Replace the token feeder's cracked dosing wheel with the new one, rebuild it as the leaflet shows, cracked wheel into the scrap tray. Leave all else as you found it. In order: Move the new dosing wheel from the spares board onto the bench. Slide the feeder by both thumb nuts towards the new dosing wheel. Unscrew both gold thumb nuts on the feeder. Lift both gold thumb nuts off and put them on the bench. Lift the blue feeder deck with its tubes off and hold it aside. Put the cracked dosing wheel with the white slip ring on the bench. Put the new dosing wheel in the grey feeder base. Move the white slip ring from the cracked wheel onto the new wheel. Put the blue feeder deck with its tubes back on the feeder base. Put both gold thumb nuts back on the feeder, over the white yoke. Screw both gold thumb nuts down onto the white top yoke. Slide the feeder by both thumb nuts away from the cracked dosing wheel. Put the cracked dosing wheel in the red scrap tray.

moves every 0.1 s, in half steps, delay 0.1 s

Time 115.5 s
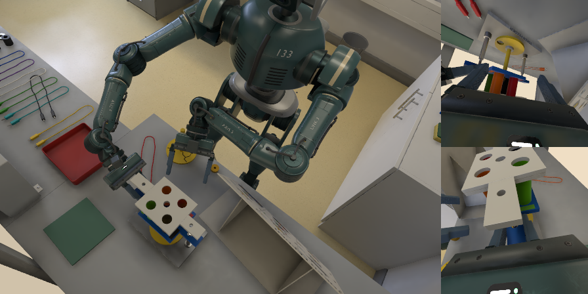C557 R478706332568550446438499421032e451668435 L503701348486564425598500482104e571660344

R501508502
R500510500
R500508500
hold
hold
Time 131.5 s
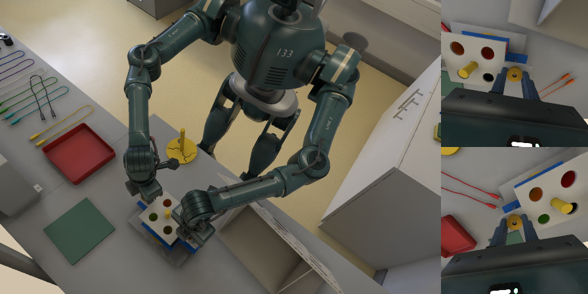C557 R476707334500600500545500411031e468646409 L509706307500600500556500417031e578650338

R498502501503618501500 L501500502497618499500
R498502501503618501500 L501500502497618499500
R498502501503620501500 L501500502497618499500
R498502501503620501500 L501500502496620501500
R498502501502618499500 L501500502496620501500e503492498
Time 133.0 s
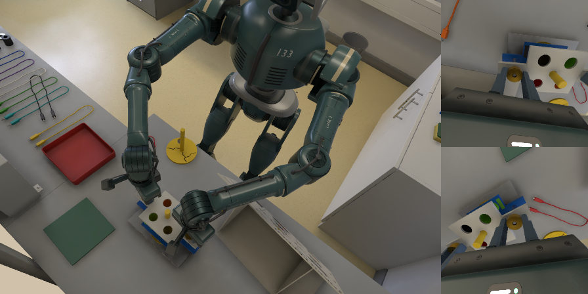C557 R475707334500600500440500580035e468647409 L509706308501600500430500572035e578649337

R501502502499406498500 L499500498503406501500
R503500501499386498500 L497498499503384501500
R502498499498382501500 L498500501503382501500
R502498499498380501500 L500500500502382499500
R500500500500380500500 L500500500503380498500e501496502
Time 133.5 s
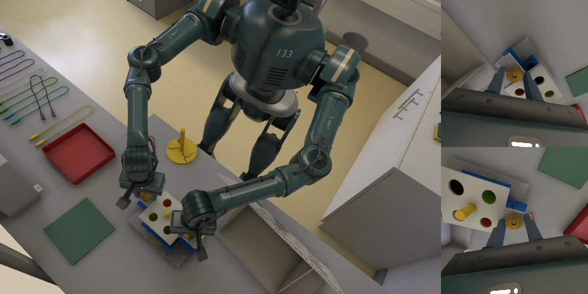C557 R475707334500600500400500503039e468647409 L509706307500600500401500490040e578649337

R500500500500382500500 L500500500504380499500
R500500500499382498500 L500500500503382501500
R500500500499380498500 L500500500502382499500
R499500498498380501500 L500500500503382498500
R499500498498382501500 L500502500504382499500e500498500
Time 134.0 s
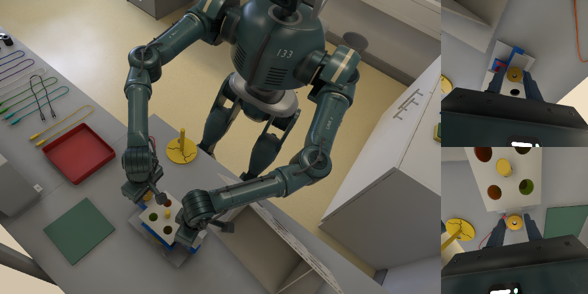C557 R475707334500600501464501407039e468646408 L509706307500600500477500403040e578650337

R500500500500382500500 L500500500503380501500
R500500500500382500500 L500498500502380499500
R500500500500382500500 L500502500504382499500
R500500500500380500500 L500502500504382499500
R500500500500380500500 L502500499502382499500e500500500
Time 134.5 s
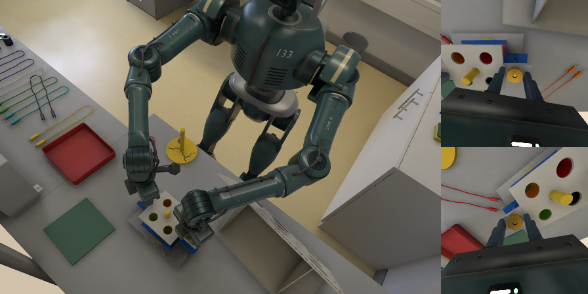C557 R475707334499600500568501427039e468646408 L509706307500600500578500437040e578651338

R500500500500382500500 L500498500502382499500
R500500500500390500485 L500498500503390501485
R500500500500432500500 L500502500503432501500
R500500500500488500500 L500502500500486500500
R498500501500550500500 L500500500498548501500
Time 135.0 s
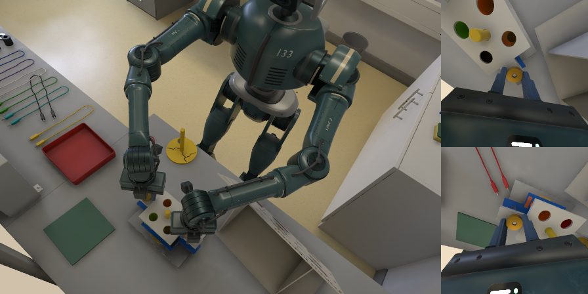C557 R475707334499600500600501492032e468646409 L509706307500600500600500506032e578651338

R498500501500596500500 L500500500498596501500e503492498
R498500501500614500500 L500500500497614499500
R498500501500618500490 L500500500496618501490
R498500501502620499500 L500500500496620501500
R498500501502620499500 L500500500497618499500
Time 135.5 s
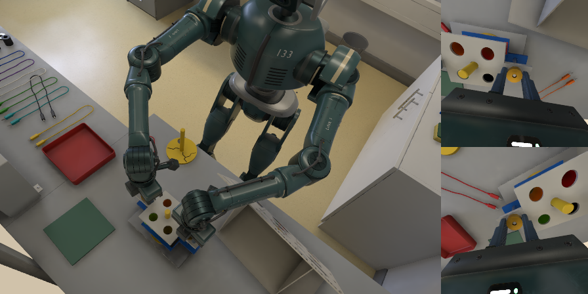C557 R475707334500600500545500411031e468646408 L509706307499600500556500417031e579650337

R498500501500618500500 L500500500497618499500e498494501
R498500501501618502500 L500500500496618501500
R498500501503620501500 L500500500496618501500
R498500501502620499500 L500500500496618501500e502492499
R498500501502618499500 L500500500496620501500
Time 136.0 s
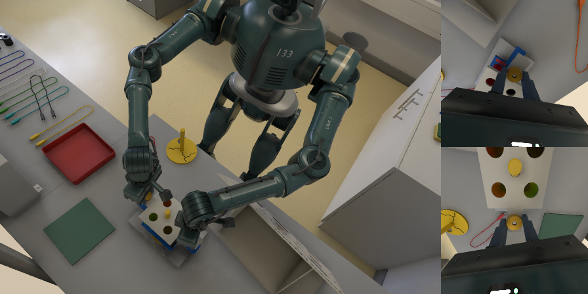C557 R475707334500600500439500421031e468646409 L509706307500600501451501413031e578649338

R498500501502618499500 L500500500495620503500
R498500501502618499500 L500500500495618503500
R498500501502618499500 L500500500497618502500
R498500501502618499500 L500500500497618502500e503494498
R498500501502620499500 L500500500497618502500
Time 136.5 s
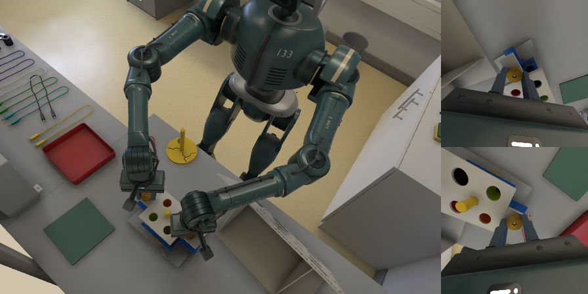C557 R475707334500600500402500519031e468647409 L509706307501600501400501506031e578648338

R498500501502620499500 L500500500497618502500
R498500501502610499500 L500500500497610502500
R498500501502568499500 L500500500498570501500
R498500501500526500500
L500500500500504500500
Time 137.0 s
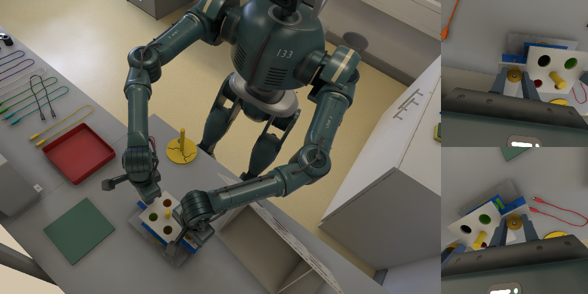C557 R475707334500600500442501582031e468647409 L509706307501600500432500573031e578649337

hold
hold
R498500501500448500510 L500500500500450500510e502496499
R498500501500398500508 L500500500503400501508
R498500501499382498500 L500500500503382501500
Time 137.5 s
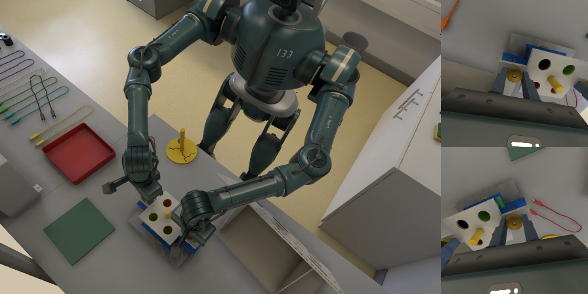C557 R475707334500600500417500556040e468647409 L509706307500600500410500544039e578648337

R502500499499380498500 L500500500504382499500e500502500
R502500499498380501500 L498500501504382499500
R502500499498382501500 L498500501502380499500
R500500500500382500500 L501502502502380499500e503498498
R500500500500380500500 L500500500504382499500
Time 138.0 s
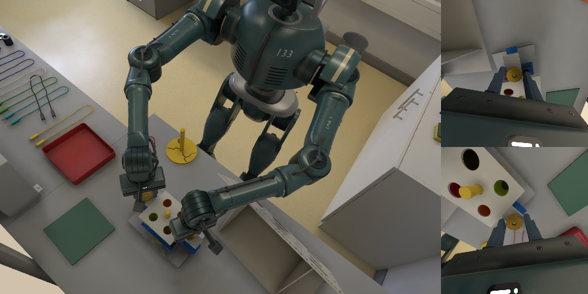C557 R475707334500600501414501450039e469646408 L509707308500600500422500438039e579649337

R500500500500380500500 L500498500504382499500
R498498501499382498500 L500500500503382498500
R500500500499382498500 L500500500502382499500
R500500500498382501500 L500500500503380501500e503498498
R500500500498382501500 L502500499503380501500
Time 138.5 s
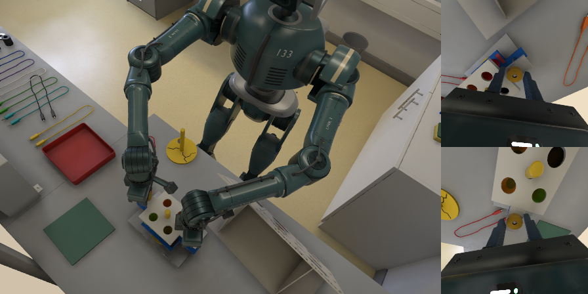C557 R475707334500600501497501400039e468646408 L509706308500600500510500401039e578650337

R499500498500382500500 L500500500504382499500
R500500500500380500500 L500502500504382499500
R500500500500380500500 L500500500502382499500
R500500500500382500500 L500500500502382499500e498502501
R500500500500390500485 L500500500503390501485
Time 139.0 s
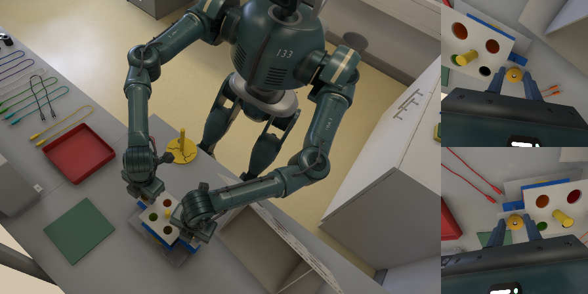C557 R475707334499600500593501464039e468646409 L509706307500600499597500476039e578651338

R500500500500432500500 L500500500503432501500
R500500500500488500500 L500500500502486499500
R498500501500550500500 L500500500500548500500
R498500501500596500500 L500500500498596501500e503492498
R498500501501614502492 L500500500496616501492
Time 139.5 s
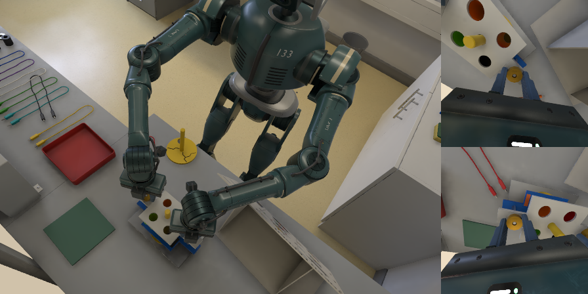C557 R475707334499600500591500458031e468646409 L509706307500600500595500470031e578650338

R498500501501618502500 L500500500496618501500
R498500501502618499500 L500500500497618502500
R498500501502620499500 L500500500497618502500
R498500501503620501500 L500500500496618501500e503490498
R498500501503618501500 L500500500496618501500
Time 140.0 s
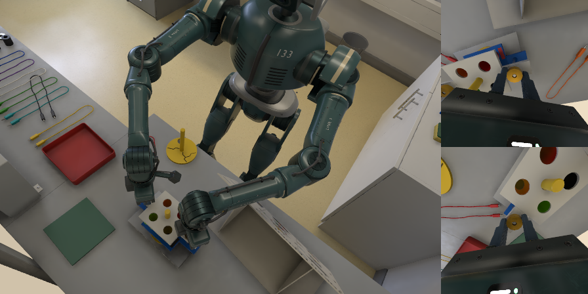C557 R475707334500600500501500400030e468646409 L509706307499600500515500401031e578650337

R498500501503618501500 L500500500496618501500
R498500501503618501500 L500500500496618501500
R498500501502618499500 L500500500496620501500
R498500501502618499500 L500500500494620502500e503494498
R498500501502620499500 L500500500494618502500
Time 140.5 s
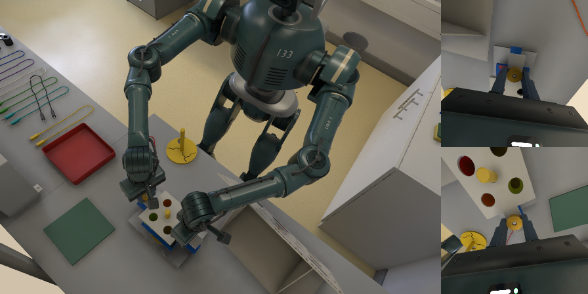C557 R475707334500600500411500454030e468647409 L509707307500600501418501443031e578649338

R498500501502620499500 L500500500495618503500
R498500501502618499500 L500500500497618502500
R498500501502618499500 L500500500497618502500e503492498
R498500501502618499500 L500500500497618502500
R498500501502610499500 L500500500497610502500
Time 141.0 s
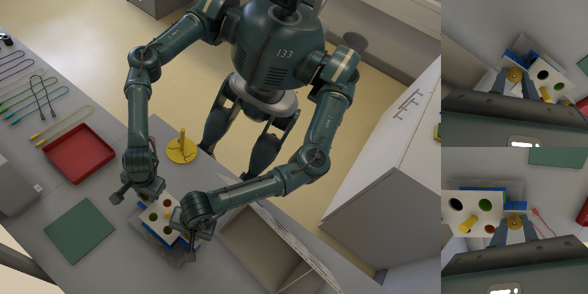C557 R475707334500600500420500560030e468647409 L509707307501600501413501549031e577648338

R498500501500570500500 L500500500497570502500
R498500501500518500510 L500500500499518503510
R498500501500454500509 L500500500501454502509
R500500500499404498500 L500500500503404501500
R502500499500384500500 L500500500503384501500e499500498
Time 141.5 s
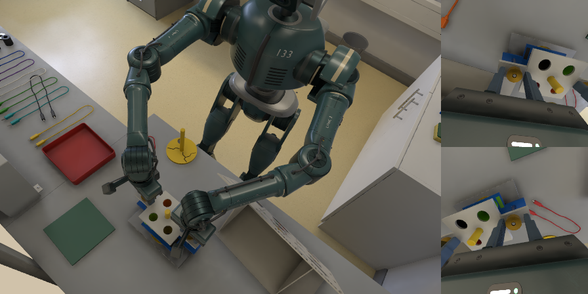C557 R475707334501600500417501556039e468647409 L509707307500600500410500544040e578649337

R502500499498382501500 L500500500503382501500
R502500499497382499500 L498500501503382501500
R500502500500382500500 L498502501503382498500e497502502
R500500500500380500500 L500500500503382498500
R500500500500380500500 L500498500503380501500
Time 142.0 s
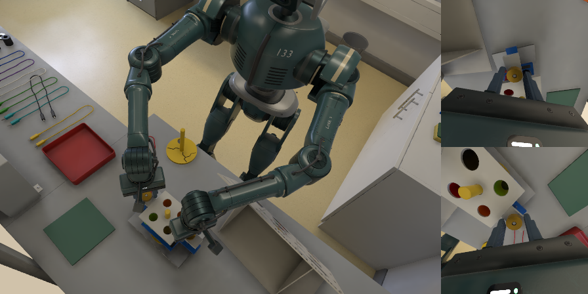C557 R475708334500600501409501460039e468647408 L509707307500600500415500448040e578649337

R498498501500382500500 L500500500503380501500e502500499
R500500500500382500500 L500502500504382499500
R500500500499382498500 L500500500504382499500
R500500500499380498500 L500500500503382498500
R500500500498380501500 L500498500502382499500e497498499
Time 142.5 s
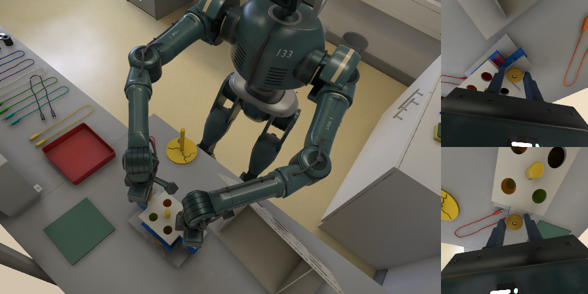C557 R475708334500600501508501400039e468646408 L509707307500600500521500402040e578650337

R500500500498382501500 L500500500502380499500
R500500500500382500500 L502500499503380501500
R499500498500382500500 L500500500504382499500
R500500500500382500500 L500500500504382499500e498500501
R500500500500390500485 L500500500503390501485
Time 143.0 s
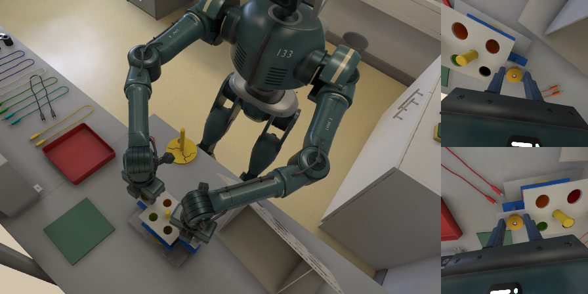C557 R475708334499600500593501464039e468646409 L509707307500600500597500477040e578651338

R500500500500432500500 L502500499500432500500
R500500500500486500500 L500500500500486500500
R498500501500548500500 L500502500500548500500
R498500501500596500500 L500502500497596499500
R498500501500616500500 L500502500497616499500e503494501
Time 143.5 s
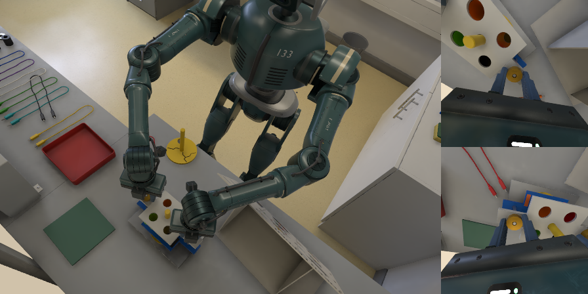C557 R475708334499600500591500458031e468646409 L509707307500600500595500470031e578651338

R498500501502620499490 L500502500498618501490
R498500501502620499500 L500502500497618499500
R498500501502620499500 L500502500496618501500
R498500501503618501500 L500502500496618501500e503494498
R498500501503618501500 L500502500496620501500
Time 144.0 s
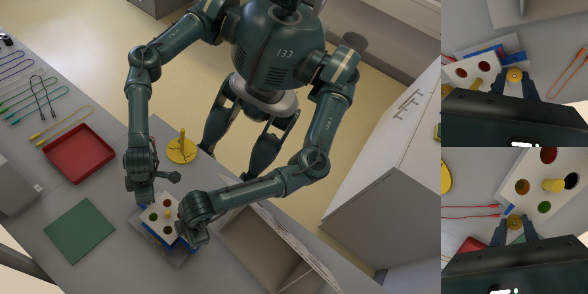C557 R475708334500600500502500400031e468646408 L509707307500600500515500401031e578650337

R498500501503618501500 L500502500496620501500
R498500501503618501500 L500502500496618501500
R498500501502620499500 L500500500496618501500e502492499
R498500501502620499500 L500500500496618501500
R498500501502618499500 L500500500497618502500
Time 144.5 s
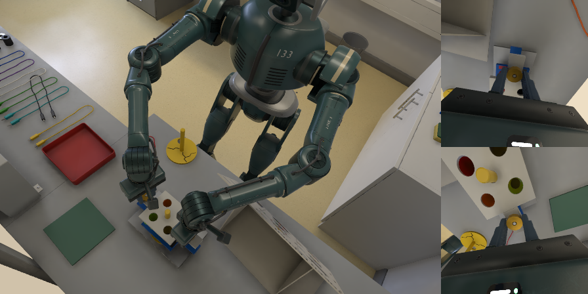C557 R475708334500600500416500445031e468647409 L509707307500600501425501434031e578649337

R498500501502618499500 L500500500497618502500
R498500501502618499500 L500500500495618503500
R498500501502618499500 L500500500495618503500e507494496
R498500501502620499500 L500500500497618502500
R498500501502612499500 L500500500498612501500
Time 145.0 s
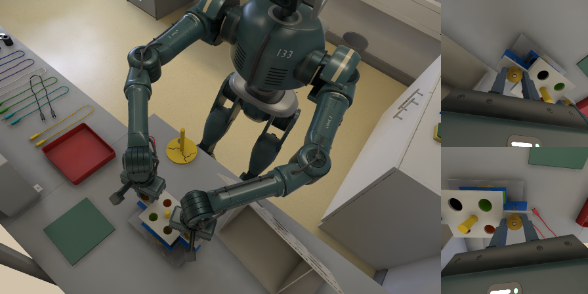C557 R475708334500600500420500560031e468647409 L509707307501600500413501548031e578648337

R498500501502570499500 L500500500498570501500
hold
R498500501500504500500 L500500500500504500500
hold
hold
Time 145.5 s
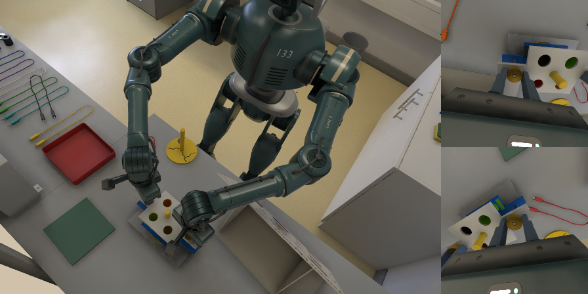C557 R475708334501600500443501582031e468647409 L509707307500600500432500573031e578648337

R498500501500448500510 L500500500503450501510
R498500501500398500508 L500500500503400501508e502500499
R500500500497382499500 L500500500503382501500
R502500499497380499500 L498500501504382499500
R500500500500380500500 L500502500504382499500e500500500
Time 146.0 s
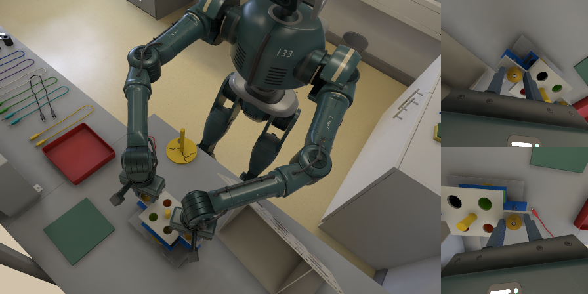C557 R475708334501600500403501526039e468647409 L509707307500600500401500512039e578649337

R500500500500382500500 L498500501503382498500
R500500500500382500500 L500498500503380498500
R500500500498382501500 L500500500502380499500
R500500500500380500500 L500502500503382501500e503500498
R500500500500380500500 L500500500503382501500
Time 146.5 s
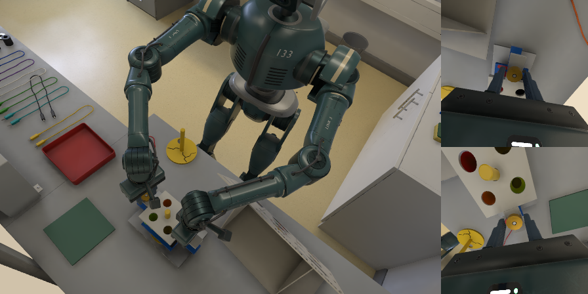C557 R475708334500600501444501417039e468647408 L509707307500600500456500410039e578649337

R502500499499382498500 L500498500503382501500
R500500500499382498500 L501500502504382499500
R500500500500382500500 L502502499503380498500
R500500500498382501500 L500500500503380498500e497498502
R500500500498380501500 L500500500503382501500
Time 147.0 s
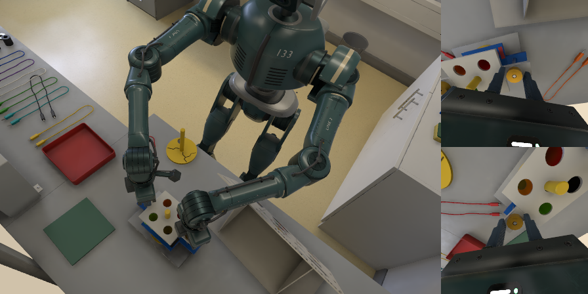C557 R475708334499600500550500413039e468646409 L509707307500600500562500421039e578650337

R498500501500380500500 L500498500503382501500
R500500500500382500500 L500500500504382499500
R500500500500390500485 L500502500503390498485e497498502
R500500500500432500500 L500502500502432499500
R500500500500488500500 L500498500500486500500
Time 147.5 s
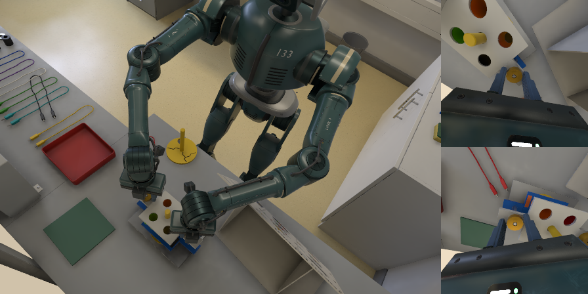C557 R475708334500600500600500492031e468646409 L509707307500600500600500505031e578651338

R497498499500550500500 L500498500498548501500
R497498499500596500500 L500498500497596502500
R497500499501616502492 L500498500497616502492
R497500499501620502500 L500498500497618502500
R497500499500620500500 L500498500498618501500e504492499
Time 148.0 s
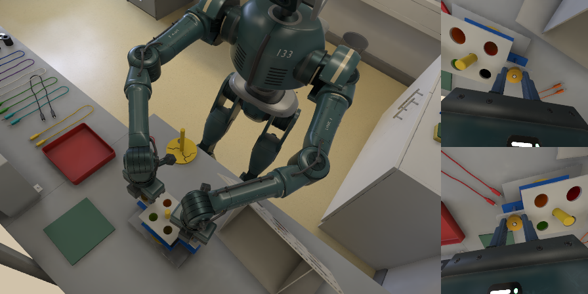C557 R476708334499600500572500431030e468646409 L509707307500600500580500440031e578651338

R497500499502620499500 L500498500498618501500
R496500501502620499500 L500498500496618501500
R497500502501622502500 L500498500496618501500
R497500502501622502500 L500498500496620501500e502492499
R497500502503620501500 L500498500496620501500
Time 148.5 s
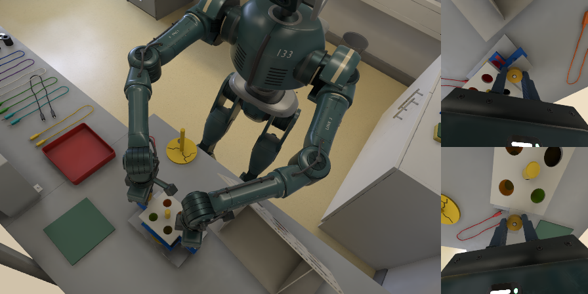C557 R476708334500600500459500409030e468646409 L509707307500600501471501404031e578650337

R497500502503620501500 L500498500496618501500
R497500502503620501500 L500498500494618502500
R497500502502620499500 L500498500495618503500
R498500501502622499500 L500498500495618503500e504492495
R499500503502622499500 L500500500495618503500
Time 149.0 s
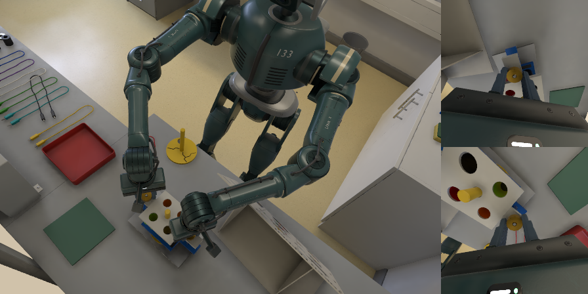C557 R475708334500600500400500497030e468647409 L509707307501600501401501484031e578649338

R499500503502620499500 L500500500497618502500
R499500503503620498500 L500500500497618502500
R499500503501610497500 L500500500497610502500
R499500503502568499500 L500500500497570502500e505492497
R499500503502516499510 L500498500499518503510
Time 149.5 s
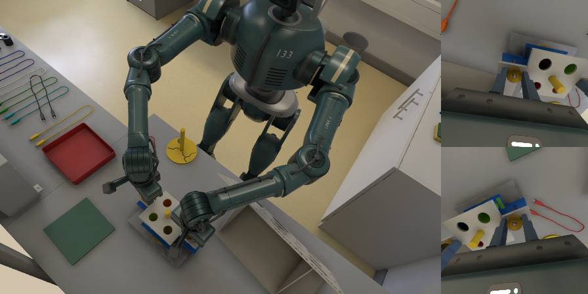C557 R475708334500600500441500580030e468647409 L509707307501600500430500572031e578648338

R501498502500456500509 L500498500501454502509
R500500500499406498500 L500500500502406499500
R500500500499384498500 L500502500502386499500
R500500500500380500500 L498500501503382501500
R500500500500380500500 L500500500503380501500e502502499
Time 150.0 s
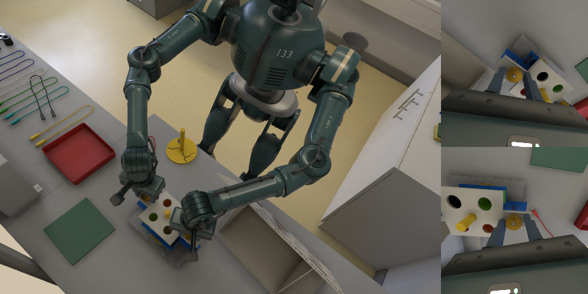C557 R475708334501600500401501514039e468647409 L509707307500600500400500501040e578649337

R502500499500382500500 L500500500504380499500
R500500500498382501500 L500500500504380499500
R500500500498382501500 L500502500503382498500e501500502
R498500501500382500500 L500500500502382499500
R500500500500380500500 L498498501502382499500
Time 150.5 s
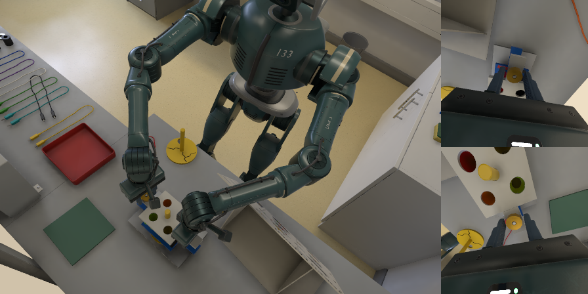C557 R475708334500600501435500424039e468647408 L509707307500600500446500416040e578650337

R500498500500380500500 L500500500504382499500
R500500500500382500500 L500500500504380499500e498502501
R500500500500382500500 L500500500503380501500
R500500500500382500500 L500500500502382499500
R500500500500380500500 L502500499503382498500e501498502
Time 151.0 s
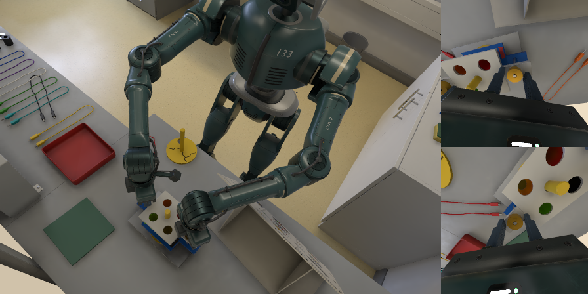C557 R475708334499600500550501413039e468646409 L509707307500600499562500421040e578651338

R500500500499380498500 L500500500504382499500
R500500500500382500500 L500500500503382501500
R500500500500390500485 L500500500502390499485
R502500499500432500500 L500500500502432499500
R499500498500488500500 L500500500500486500500
